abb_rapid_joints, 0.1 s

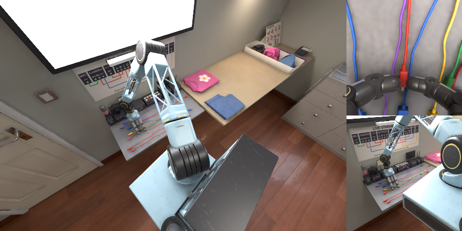R joints 28 64 28 103 -52 34 -135, 657 -60 9, -11 2 -99, -98 18 11, 7, tips 0 -17 157, 30 102 173, 0 13 159, -30 98 175. Torso joints 632. Base. Camera -9 151 994, 41 -42 -81, -72 -69 0
MoveAbsJ [28.1,64.2,28.4,103.3,-51.6,33.6,-135.0], vmax, fine, tool0;
g_MoveTo 6.9;
Set_thumb [0.0,-17.4,157.3];
Set_index [30.3,102.1,173.3];
Set_middle [0.0,12.8,159.4];
Set_ring [-30.3,97.5,175.1];
Set_torso [632.1];
Set_base [0.0,0.0,0.0];

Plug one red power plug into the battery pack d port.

MoveAbsJ [28.1,64.2,28.3,103.4,-51.6,33.5,-134.9], vmax, fine, tool0;
g_MoveTo 0.0;
Set_thumb [0.0,-12.4,154.8];
Set_index [30.3,100.1,174.1];
Set_middle [0.0,4.7,154.9];
Set_ring [-30.3,94.0,175.9];
